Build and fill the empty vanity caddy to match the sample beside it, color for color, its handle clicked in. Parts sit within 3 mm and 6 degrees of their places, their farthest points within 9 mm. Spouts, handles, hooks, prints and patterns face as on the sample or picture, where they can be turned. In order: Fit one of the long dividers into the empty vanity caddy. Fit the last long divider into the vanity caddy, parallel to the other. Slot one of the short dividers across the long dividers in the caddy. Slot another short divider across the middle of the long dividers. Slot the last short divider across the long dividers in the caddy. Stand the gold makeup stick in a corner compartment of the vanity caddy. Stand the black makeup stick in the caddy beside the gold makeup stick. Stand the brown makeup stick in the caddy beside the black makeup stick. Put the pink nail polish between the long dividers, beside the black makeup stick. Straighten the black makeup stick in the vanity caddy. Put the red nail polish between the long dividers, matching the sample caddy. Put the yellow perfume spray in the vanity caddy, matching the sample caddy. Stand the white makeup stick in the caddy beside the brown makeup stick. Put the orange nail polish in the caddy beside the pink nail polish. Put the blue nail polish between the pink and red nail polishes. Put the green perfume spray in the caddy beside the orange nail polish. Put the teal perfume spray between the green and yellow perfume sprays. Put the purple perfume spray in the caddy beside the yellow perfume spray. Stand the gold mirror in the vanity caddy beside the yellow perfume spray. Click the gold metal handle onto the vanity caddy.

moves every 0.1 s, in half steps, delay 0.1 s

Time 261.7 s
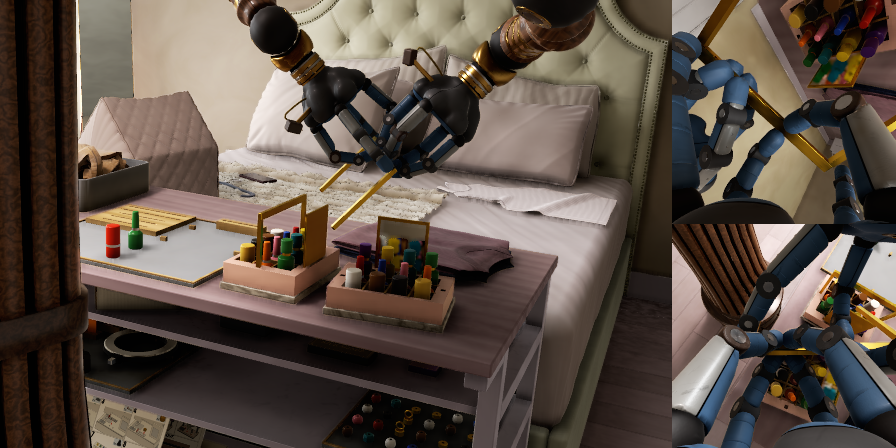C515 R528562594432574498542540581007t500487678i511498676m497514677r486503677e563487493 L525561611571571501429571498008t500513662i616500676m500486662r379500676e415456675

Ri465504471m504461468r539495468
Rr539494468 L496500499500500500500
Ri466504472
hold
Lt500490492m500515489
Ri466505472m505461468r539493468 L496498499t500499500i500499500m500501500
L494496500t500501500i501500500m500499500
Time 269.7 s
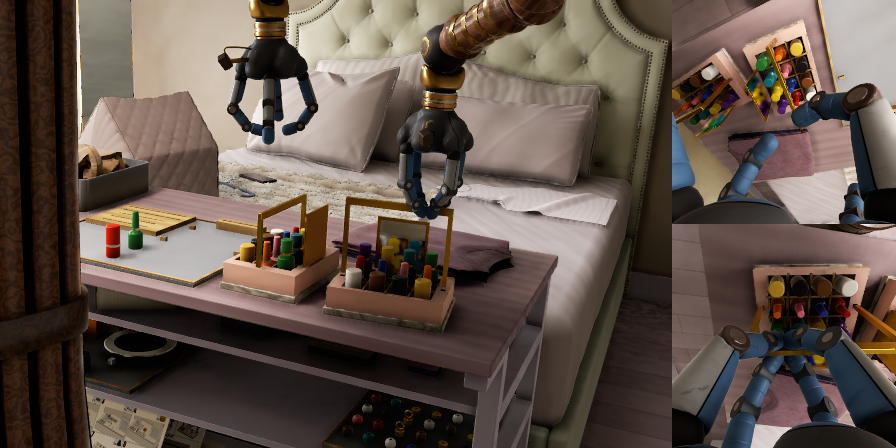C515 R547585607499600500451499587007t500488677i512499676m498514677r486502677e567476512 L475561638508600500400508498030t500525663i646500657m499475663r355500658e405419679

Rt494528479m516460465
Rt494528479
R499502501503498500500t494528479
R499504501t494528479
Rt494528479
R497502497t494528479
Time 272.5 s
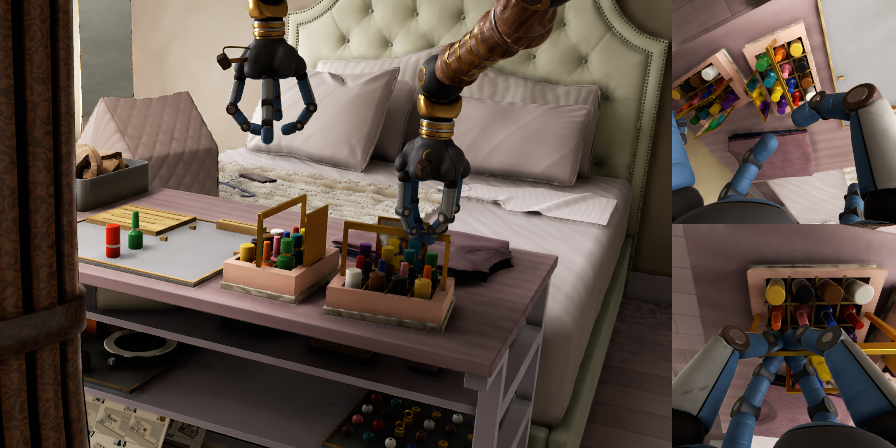C515 R547597608499600502450498587006t500488677i511498676m497513677r487503677e564483513 L474561638508600500400508498030t500525663i646500657m499475663r355500658e405420679

R499534499
R499534499t500528480i465502471
hold
hold
R499522499
R499512499
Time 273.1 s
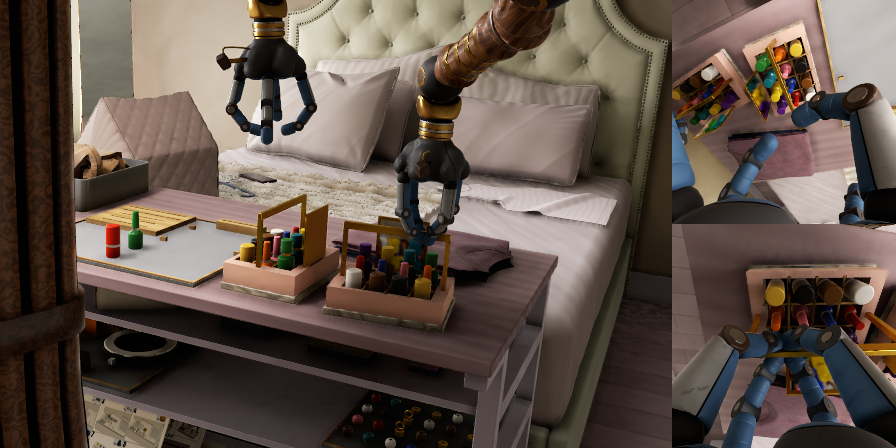C515 R547597608499600502450498587006t500488677i510497675m497513676r487504676e564483514 L474561638508600500400508498030t500525663i646500657m499475663r355500658e405420679

R499504499
R499498499
R497494500
R497492500
hold
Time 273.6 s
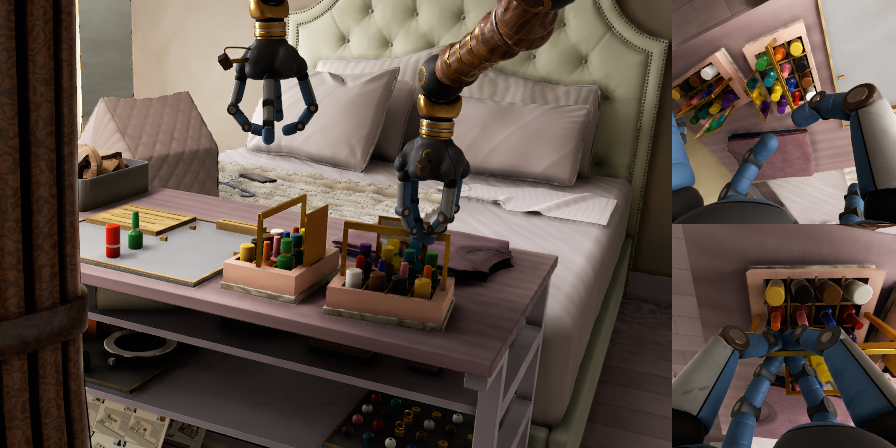C515 R547597608498600501450498587006t500488677i510497675m497513677r487503677e564483513 L475561638508600500400508498030t500525663i646500657m499475663r355500658e405419679

hold
hold
R499496499t500515491i481502487m502479486r521498486
R499498499t500500499i499500500m500499500r501500500
Rt500499500i501500500m500501500r499500500
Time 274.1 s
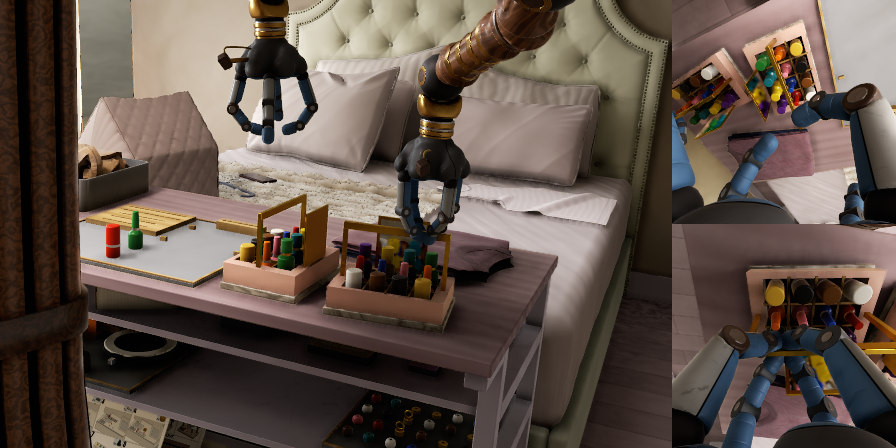C515 R547597608498600501450498587008t500487678i511497676m497514677r486504677e564483513 L475561638508600500400508498030t500525663i646500657m499475663r355500658e405419679

Rt500499500i501500500m500501500r499500500
R499498499t500499499i501500499m501501499r499500499
R497494500t500498499i502500499m501501499r499499499e501494507
R499484499t500490500i510501501m502509500r491498500e504488504
R499470496t500482501i519503502m503518501r482497501e507484499
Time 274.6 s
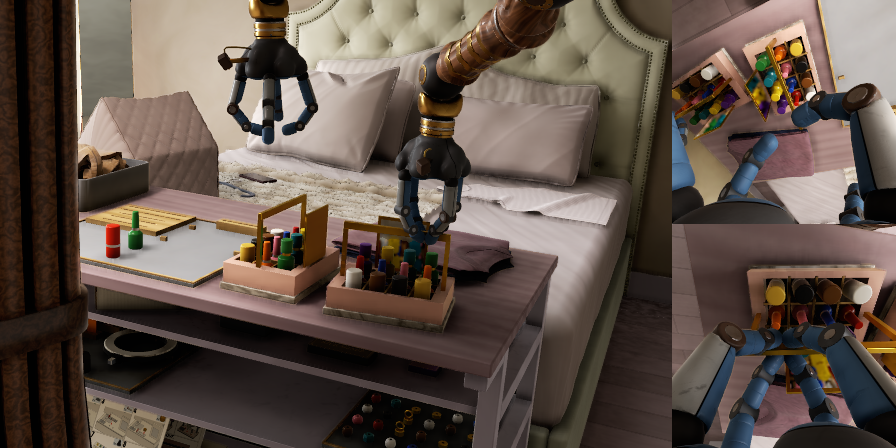C515 R547595608498600501450498587017t500482677i515497676m497518677r482503677e565481513 L475561638508600500400508498030t500525663i646500657m499475663r355500658e405419679

R503448483t500478501i523503502m503522501r479497501e514472483
R511432466i519502502m502517501r483498501e518460465
R524430442r491499501e520456441
R532440425e517458424
R538458416e510466419
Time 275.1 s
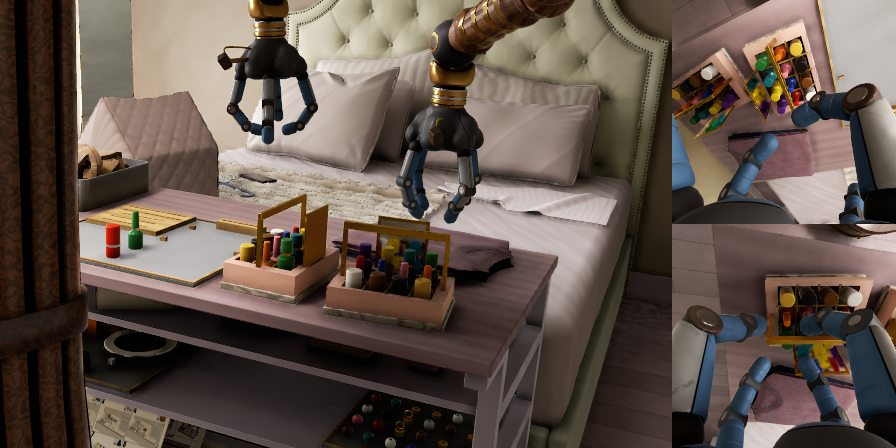C515 R552579596499600502450498587060t500460678i539500679m500540678r461500679e570471498 L475561638508600500400508498030t500525663i646500657m499475663r355500658e405419679

R537474418e504472425
R529486428e500480438
R522492443e498486453
R514496463e499492473
R508498477e499496484
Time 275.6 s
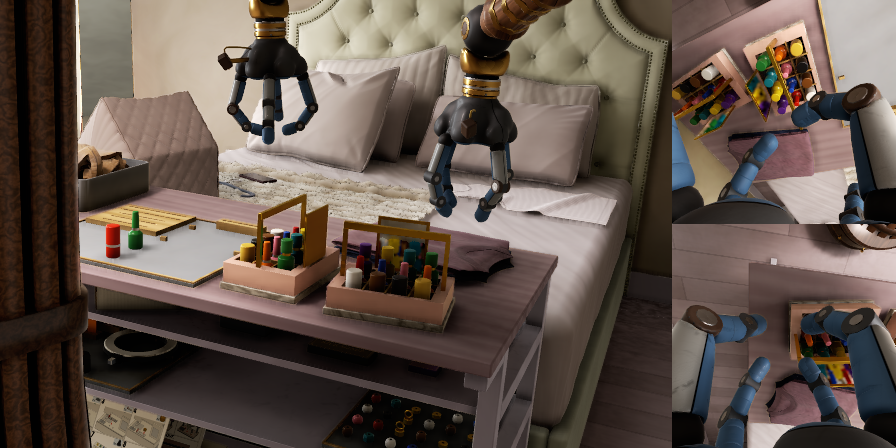C515 R561575579498600502450498586060t500460678i540500679m500540678r461500679e570465481 L475561638508600500400508498030t500525663i646500657m499475663r355500658e405419679

R503498489e500498497
hold
hold
hold
hold
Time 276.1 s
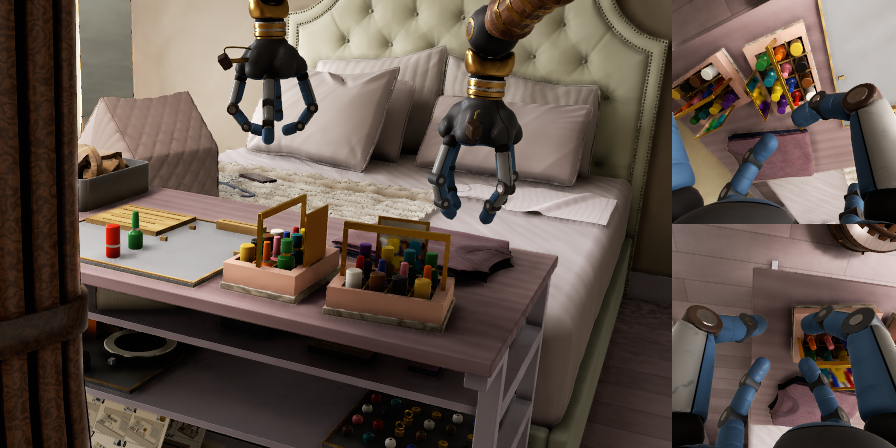C515 R561575577498600501450498587061t500460678i540500679m500540678r461500679e570464480 L475561638508600500400508498030t500525663i646500657m499475663r355500658e405419679

hold
hold
hold
hold
hold
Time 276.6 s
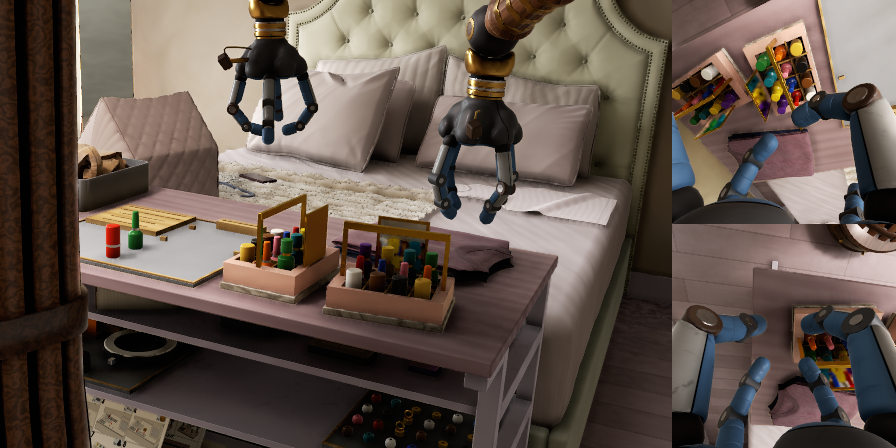C515 R561575577498600501450498587061t500460678i540500679m500540678r461500679e570464480 L475561638508600500400508498030t500525663i646500657m499475663r355500658e405419679

done
